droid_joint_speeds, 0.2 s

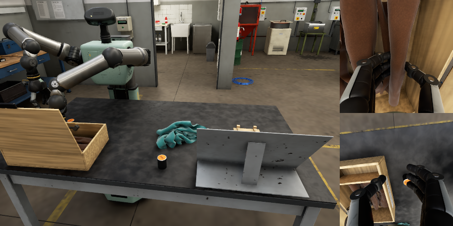R joints 137 43 -126 118 -73 28 -20, 471 -236 173, 1 1 -100, -100 0 -1, 47, tips 0 -33 145, 23 31 147, 0 31 147, -23 31 147. L joints 106 -4 -124 64 -58 9 -16, 702 -12 46, 35 2 -94, 94 4 35, 23, tips 0 24 144, 23 -17 147, 0 -16 147, -23 -17 147. Torso joints 691. Base. Camera 1422 655 666, -87 -16 -46, -17 99 -3

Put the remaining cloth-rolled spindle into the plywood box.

[0.00, 0.00, 0.00, 0.00, 0.00, 0.00, 0.00, 0.63, 0.000, 0.000, 0.000, 0.000, 0.000, 0.000, 0.000, 0.000, 0.000, 0.000, 0.000, 0.000, -0.04, -0.05, -0.01, -0.17, -0.06, 0.21, -0.10, 0.93, 0.000, 0.000, 0.000, 0.000, 0.000, 0.000, 0.000, 0.000, 0.000, 0.000, 0.000, 0.000, 0.000, 0.000, 0.000, 0.00]
